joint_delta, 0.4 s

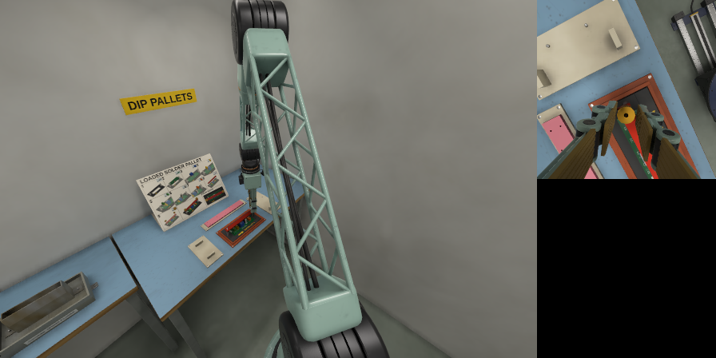R joints 33 42 113 0 25 91, 623 -388 87, 0 0 -100, -83 56 0, 31. Torso joints 155. Base. Camera 38 144 803, 55 -62 -56, -75 -66 0

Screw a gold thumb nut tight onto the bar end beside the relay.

R500500500500500122500 B500500500
